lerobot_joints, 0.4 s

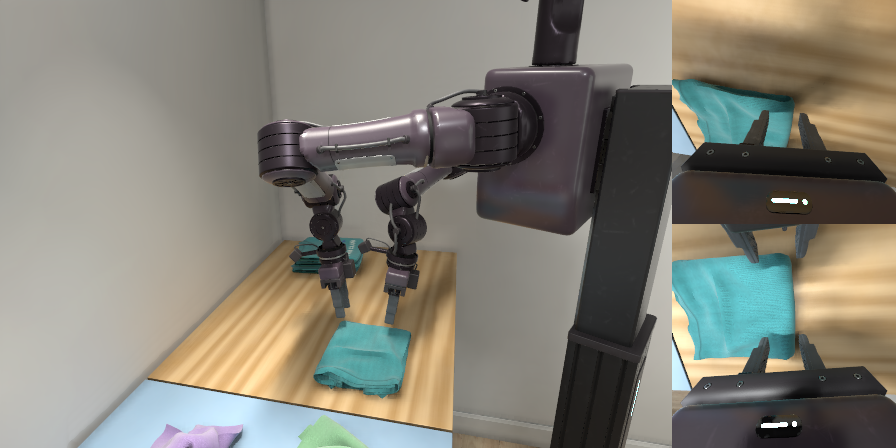R joints 63 -4 -98 91 -76 -33 153, 299 139 69, 9 14 -99, 48 -87 -8, 42. L joints 86 41 -115 99 -68 2 -3, 401 193 71, -19 -2 -98, 48 -87 -8, 42. Torso joints 789. Base. Camera -218 869 610, 64 -69 -34, -74 -67 -3
{"right_j1.pos": 63.0, "right_j2.pos": -4.3, "right_j3.pos": -97.6, "right_j4.pos": 91.2, "right_j5.pos": -76.1, "right_j6.pos": -33.0, "right_j7.pos": 153.3, "right_grip.pos": 39, "left_j1.pos": 85.6, "left_j2.pos": 40.5, "left_j3.pos": -115.0, "left_j4.pos": 98.8, "left_j5.pos": -68.0, "left_j6.pos": 2.2, "left_j7.pos": -3.0, "left_grip.pos": 39, "t1.pos": 789.3, "forward.pos": 0.0, "left.pos": 0.0, "turn_left.pos": 0.0}

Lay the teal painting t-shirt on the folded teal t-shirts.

{"right_j1.pos": 60.9, "right_j2.pos": -3.2, "right_j3.pos": -96.8, "right_j4.pos": 87.8, "right_j5.pos": -75.2, "right_j6.pos": -28.0, "right_j7.pos": 149.6, "right_grip.pos": 39, "left_j1.pos": 83.0, "left_j2.pos": 36.5, "left_j3.pos": -115.3, "left_j4.pos": 92.5, "left_j5.pos": -69.1, "left_j6.pos": 7.7, "left_j7.pos": -5.6, "left_grip.pos": 38, "t1.pos": 789.3, "forward.pos": -0.2, "left.pos": 0.2, "turn_left.pos": 0.0}
